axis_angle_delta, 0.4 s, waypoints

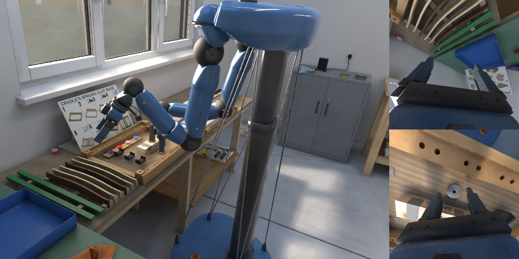R 392 29 27, 0 0 -100, -50 87 0, 58. L 386 475 281, 44 38 -82, -65 76 0, 94. Base. Camera -389 1230 790, 40 -82 -41, -88 -47 7

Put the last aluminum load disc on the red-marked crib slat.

right position: 0.0 0.0 -2.2
left position: 0.0 0.0 0.0
base: 0.0 0.0 0.0
